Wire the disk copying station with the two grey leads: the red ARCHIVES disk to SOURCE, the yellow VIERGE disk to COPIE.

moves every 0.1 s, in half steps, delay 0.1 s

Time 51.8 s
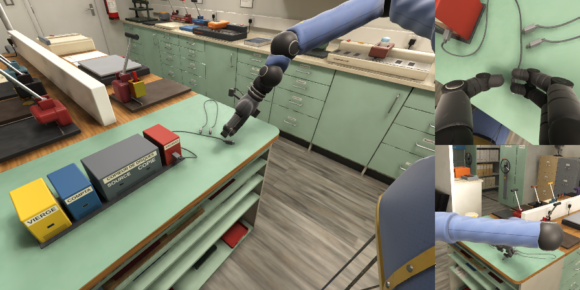C537 R509613417448585494534527590012t500482659i515516660m485516660e647504465

R501498506500498502500
hold
hold
hold
hold
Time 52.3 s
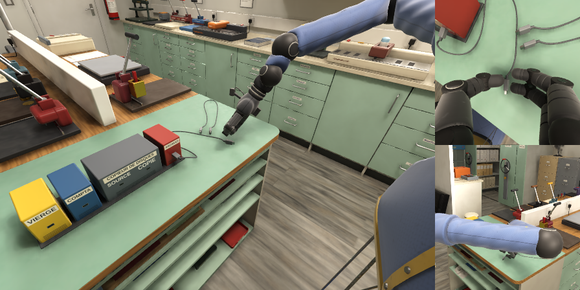C537 R510614420447585492531527591012t500482658i515516660m485516660e651508465

hold
R497498496
hold
hold
R502496498
hold
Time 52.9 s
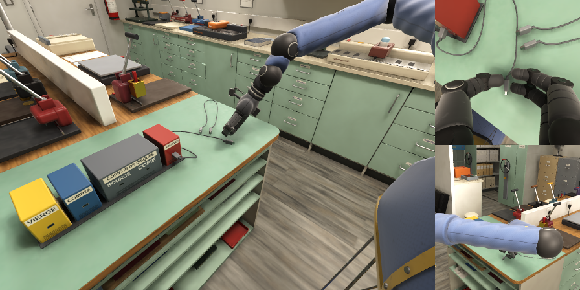C537 R509614420447585492531527591012t500482659i515516660m485516660e651507465

hold
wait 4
R502506498
R502516498
R502524498500498498500e504522501
R502524498e504530501
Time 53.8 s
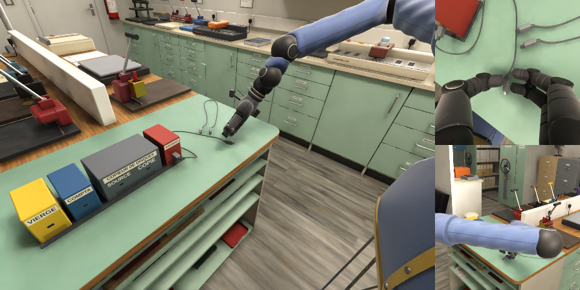C537 R509616420448585492531527591012t500482659i515516660m485516660e650508465

R504520497
R502510498
R499502496
hold
R502500498
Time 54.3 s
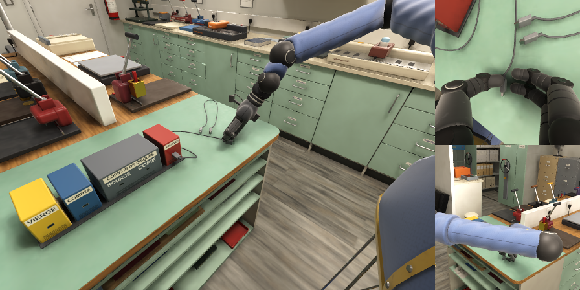C537 R509620420448585492530528591011t500483658i515516660m485516660e650512465

hold
R501500496
R499500492t500499501
R498500486t500499502
R496502482502500498500
R496504484503500496500t500498503
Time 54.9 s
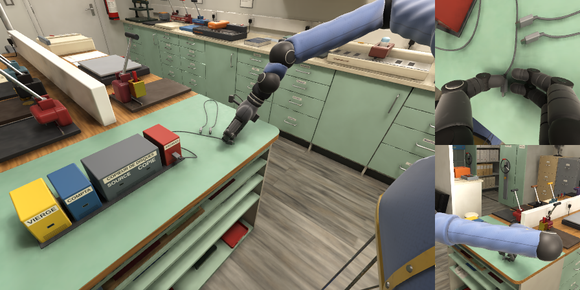C537 R509620419448585491530528591011t500483657i515516660m485516660e649512465

R494506487506498485500
R495506491509498477500
R493502491512500470500
R495500491512504466500t500501499
R495502493509508460500e353444500
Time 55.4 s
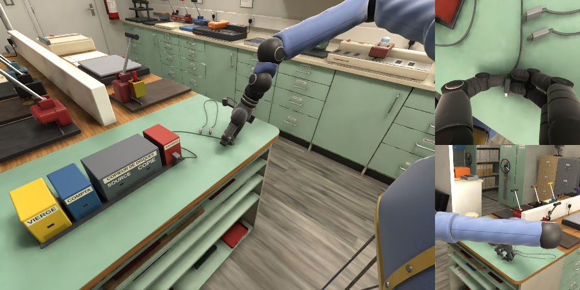C537 R508622416462592496533517593013t500481660i515516660m485516660e631506468

R496502497507510459500
R496502497497508464500
R498506498490506471500
R500506500487504478500
R500506500488500483500t500505500i500497501m500496501
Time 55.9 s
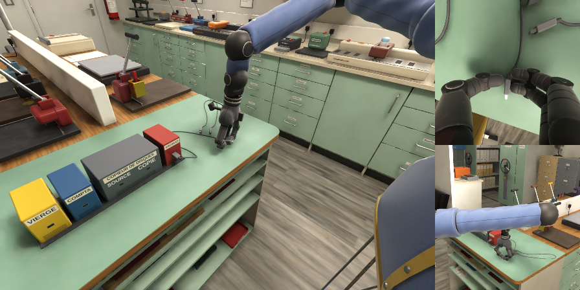C537 R508624416492600498542505591012t500482659i515516659m485516660e602496467

R500506498492500489500
Rt500505499i500502502m500496500
Rt500502498i500500501m500499499
R501506496500498500500t500506496i500496500m500495497
Rt500510494i500492499m500492496
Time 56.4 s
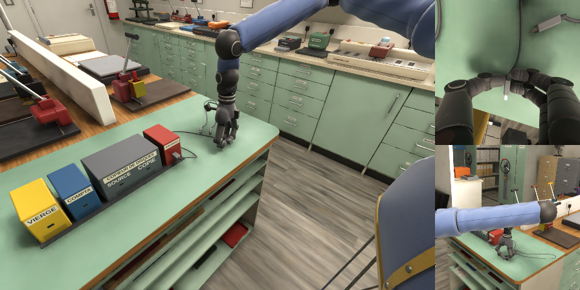C537 R508625416500600492543507590007t500485659i515515657m485514660e597495466

Rt500511493i500492498m500491495
R499504494t500510494m500491496
hold
R499500494i500493499
R499496496
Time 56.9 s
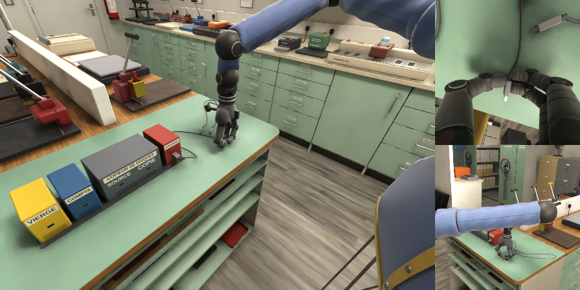C537 R508625416500600493543507590004t500487657i515514657m485513659e597495466

R499490496
R501484496t500510494i500493498m500491496
R501476496503500504500i500493498
R501470496503500508500t500511494i500493497m500490496e522490501
R502468498503500508500e524486501
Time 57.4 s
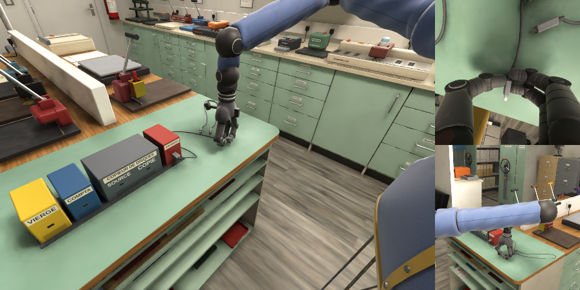C537 R508622416499600493543507590003t500487658i515512658m485512659e598494466

R502470498503500508500i500492497e524492501
R501482496t500511493e516502502
Rm500489495
Rt500512493
hold
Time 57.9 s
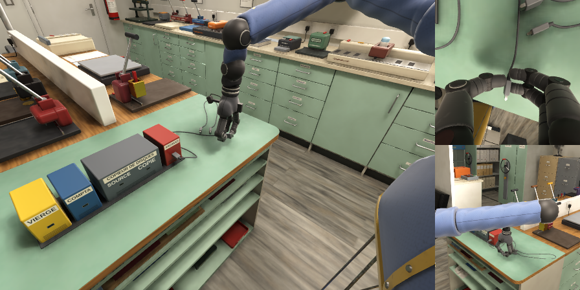C537 R508617416494600495543507590003t500487659i515512659m485512660e603492466

hold
R502504498
R500512498500500498500
R500520498499500494500
R498524498497500492500
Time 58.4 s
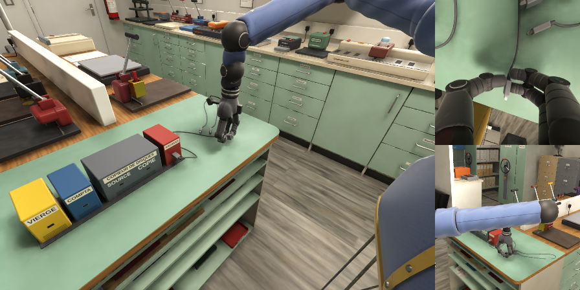C537 R508619416496600494543507590002t500487659i515512659m485512660e602493466

R500526498497500494500
R500520498497500496500i500492496
R502510498t500507494i500496497m500493496
R502502498t500498499i500503500m500501499
Rt500492501i500508502m500507500
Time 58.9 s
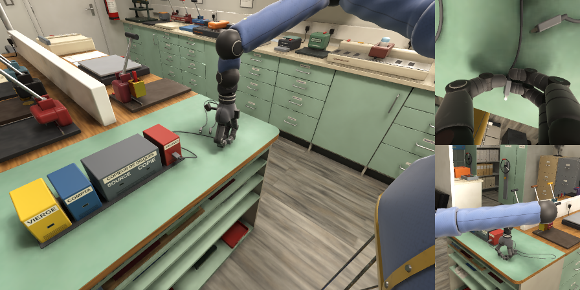C537 R508624416500600492543507590003t500487659i515512658m485512660e598495466

Rt500491501i500509502m500508500
Rt500492501i500510503m500508500
Rt500497499i500510503m500505500
Rt500500499i500509504
R502496500i500509504m500501500
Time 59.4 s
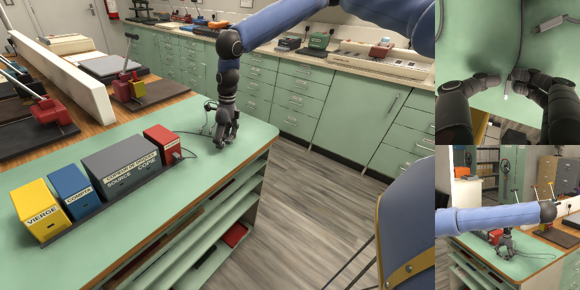C537 R508624416500600492543507590020t500478659i515517657m485521660e597495466

R504486497502502500500i500509505m500499500
R507472495504504499500
R511458490508506499500e501476496
R515452488510506499500i500496499e499470494
R515456488510506499500i500494498
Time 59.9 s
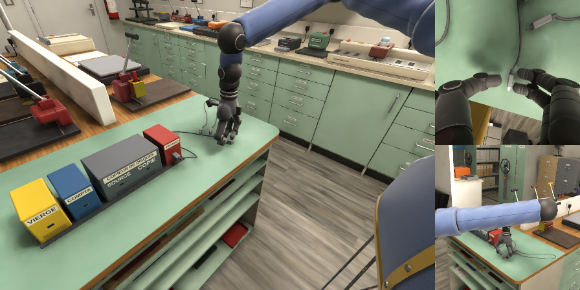C537 R509618415499600496546503589023t500478658i515526662m485521660e598492466

R515466490
R509482493
hold
R500498498502500500500
R500496498
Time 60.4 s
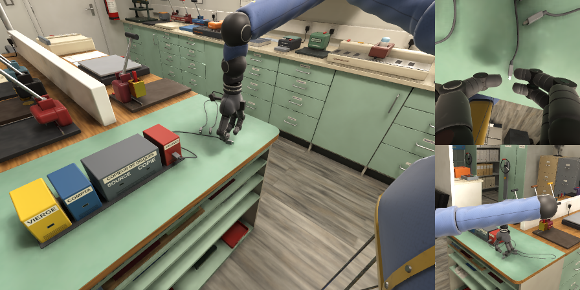C537 R512613414500600500548500588020t500478658i515520660m485521660e599488465

hold
hold
hold
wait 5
R499496504500500516500t500499500
R495494511499502534500t500502499i500497499m500498500
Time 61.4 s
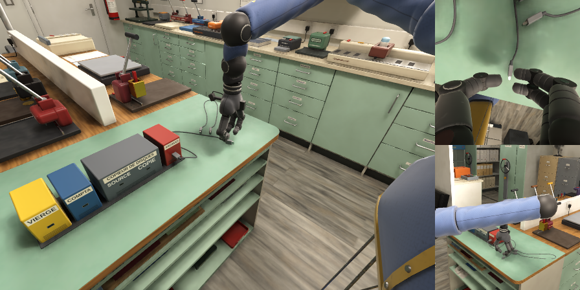C537 R512613414500600500548500588020t500478658i515520660m485521660e599488465

R500494512498504545500t500502500i500496499m500497500e639542512
R499498510500504546500t500502499i500497499m500498499e646548507
R495500509500506548500t500507497i500494498m500495498
R495508509498508547500t500501500i500499500m500499500
R497512506499506540500t500504499i500496499m500496499
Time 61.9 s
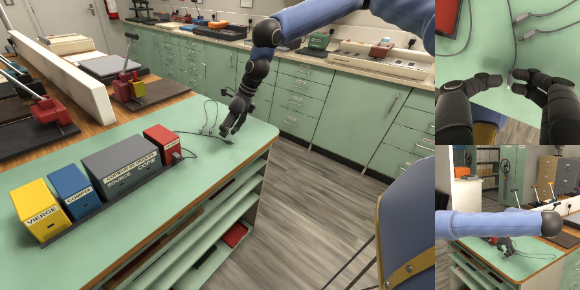C537 R509613417464593500547518586014t500481657i515516659m485518659e630499467

R501508504499504524500t500497502i500501501m500502501
R502500500499502510500t500501500i500499500m500499500
Rt500499501i500502501m500501501
Rt500500501i500502501m500500501
hold
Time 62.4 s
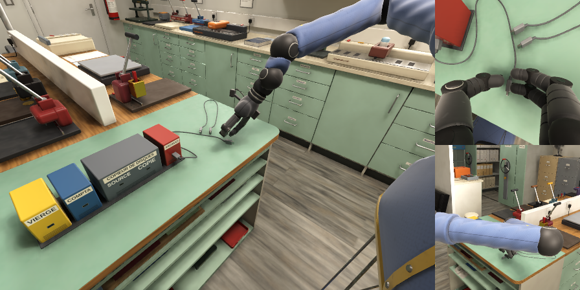C537 R509614419448585501546527585010t500483657i515515659m485516659e646508466

hold
hold
hold
hold
R504508499500506500500
R508518501500512500500
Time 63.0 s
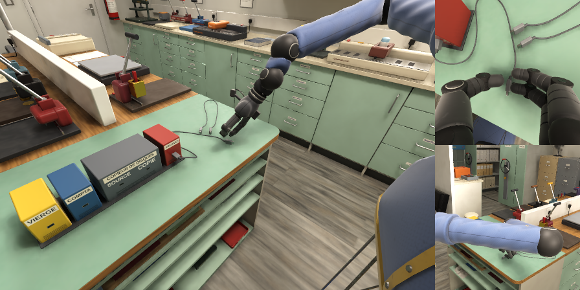C537 R509614419447585501546528584012t500482658i515516660m485517660e647508466

R508526501500516500500e502522500
R508528499502514500500
R506520497502508500500
R502508498
R502506498
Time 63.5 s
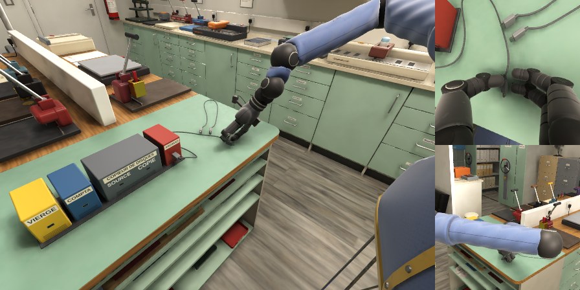C537 R510620419448585507555527579012t500483658i515516660m485517660e645512466

R502506500500500500500
Rt500499502
hold
R502504498
R499502494t500499503
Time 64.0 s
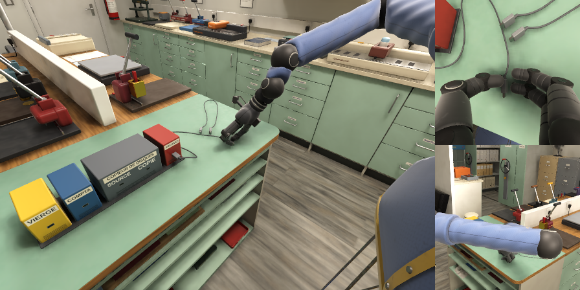C537 R510621419447585507555528579012t500482657i515516660m485517660e645512466

R494502489
R492502487502500498500
R492504487503498494500t500498504
R492508489502498484500
R493508491502498473500
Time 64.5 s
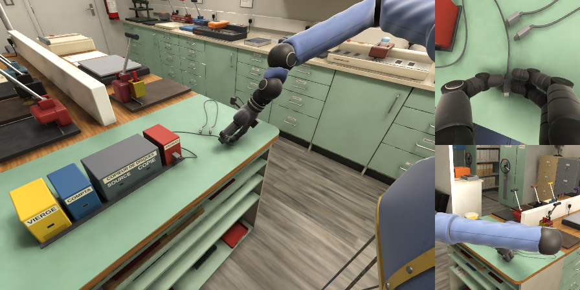C537 R509621417450586507555526579013t500481660i515516660m485516660e640511467

R493502493502502467500t500501499
R493502495501504464500
R493502495499508460500t500501498m500501501e368450495
R496504497495510460500t500501498
R498504498488508467500
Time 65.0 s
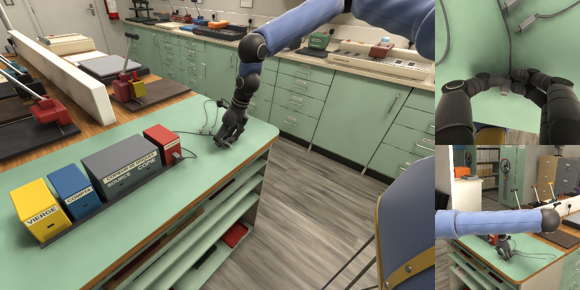C537 R508623416479598507563508577013t500481660i515516660m485517660e611500468

R500506500483506476500m500500501
R500506500481502482500
R500508498484500488500i500496500
R500508498491500493500i500495500
Rm500500501
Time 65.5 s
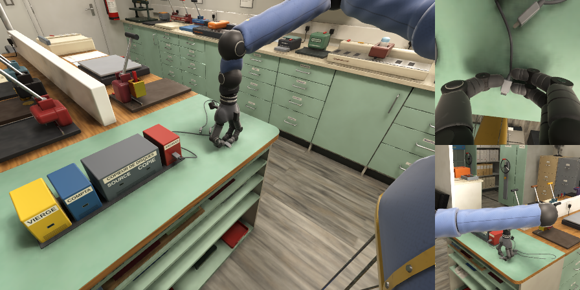C537 R508625416497600494567507574012t500482658i515515659m485517660e600498467

Ri500496501
Ri500496501
hold
Ri500496501
Rt500504498i500498499m500497499
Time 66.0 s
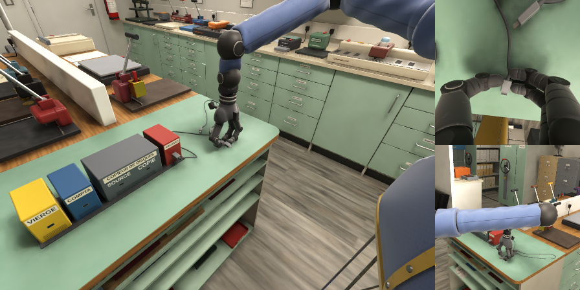C537 R508625416498600493567506574010t500481658i515512659m485516660e599498467

Rt500509496i500495497m500494497
Rt500512494i500492496m500491496
hold
hold
hold
R499502496
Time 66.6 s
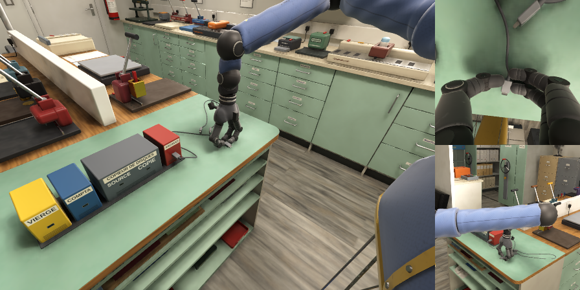C537 R508625416498600493567506574009t500483658i515511658m485516659e599498467

R499498496
R500492498
R502484498
R501474496503500504500e514488500
R501470496505500505500t500510495e516484500
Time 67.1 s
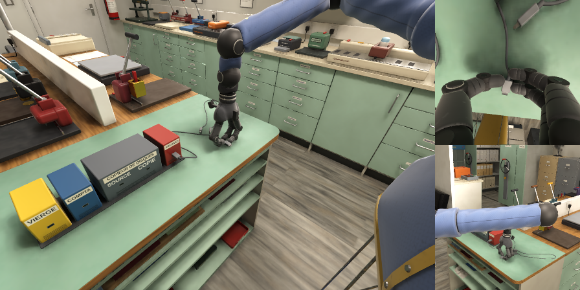C537 R508623416498600493567507574008t500483658i515511659m485517660e600497467

R501470496505500507500t500508496i500494497m500492497
R501472496505500507500
R502482498504500503500
hold
hold
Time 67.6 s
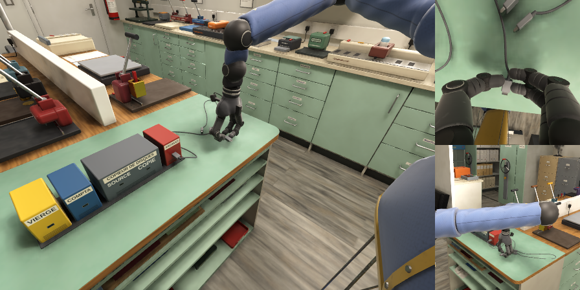C537 R508617416493600497566507574008t500483658i515511659m485517660e603494467

hold
hold
hold
hold
hold
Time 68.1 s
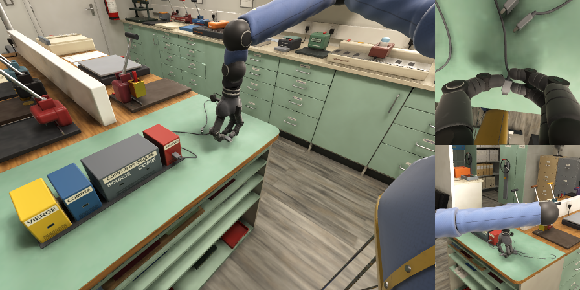C537 R508617416493600497567507574008t500483658i515511659m485517660e603494467

R500478484500508500500t500509495i500493496m500491496
R498460468500520500500t500511494i500492496m500490495
R483454446500540500500i500491496m500489495
R468460428500558498500t500513493i500490495m500488494e432474487
R460468425500564498500t500515492i500488494m500486494e415472481
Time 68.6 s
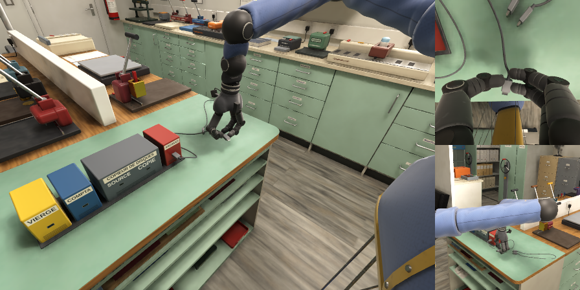C537 R505610408492600499581507558008t500483658i515511660m485517660e599491466

R458476429500566498500t500516491i500488493m500485493e414478479
R459482435498568500500e418488477
R460486439498570500500i500487492e420490474
R460486441498568500500i500487493e421484470
R460488441498568500500e420462460
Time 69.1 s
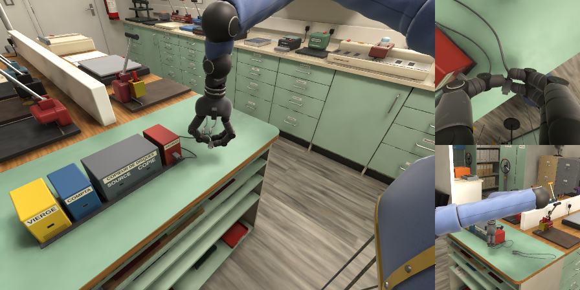C537 R494605390494600503600506498008t500484659i515511660m485517661e575484459

R460490443498568500500e424464460
R458492445498568500500e428484463
R461494449498568500500e435502468
R459494449498568500500e437500466
R459496447498568500500e435474454
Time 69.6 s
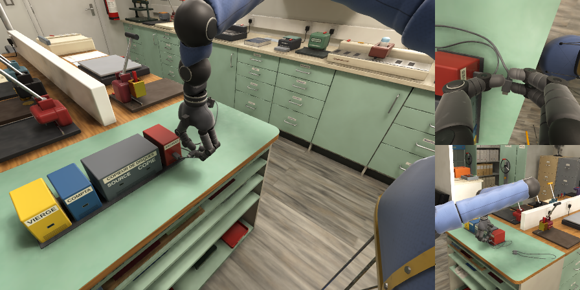C537 R483604376497600505578506438007t500484659i515510660m485517661e554478448

R457498447498568500500e435476452
R455496448498568502500e440496458
R457498447498568502500
R453500450498566502500
R451502448498566500500e441502453
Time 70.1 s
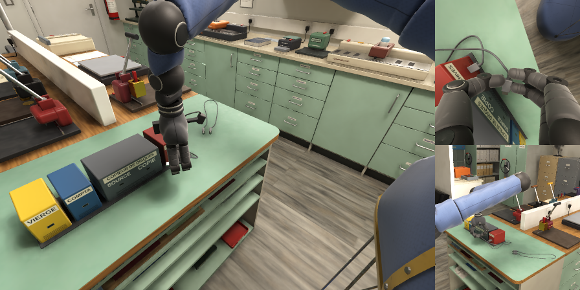C537 R471604362500600505526505403007t500484659i515510660m485517661e536474435

R448506444498568500500e440486441
R442504443500568502500e442500447
R438510444500566502500e442530455
R435516448498562502500e444538457
R436522458498546502500
